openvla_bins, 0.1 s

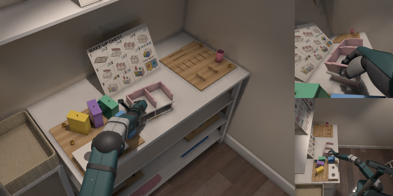R -72 36 1459, -44 -2 90, 84 -37 40, 5, tips 15 36 124, 20 55 126, 4 56 125. Base. Camera 1980, 0 -69 -73

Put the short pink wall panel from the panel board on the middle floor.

128 128 128 128 128 128 28 128 126 128 128 130 128 128 130 128 128 128 128
